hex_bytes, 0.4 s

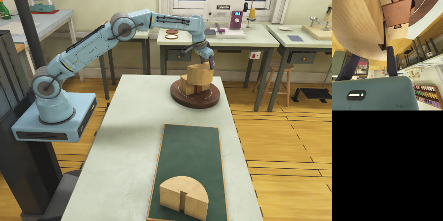R 187 505 1167, 27 95 12, -45 1 89, 67. Base. Camera 1558, 0 57 82, 100 0 0

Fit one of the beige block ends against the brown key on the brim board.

87B80E99080080080031C800800800
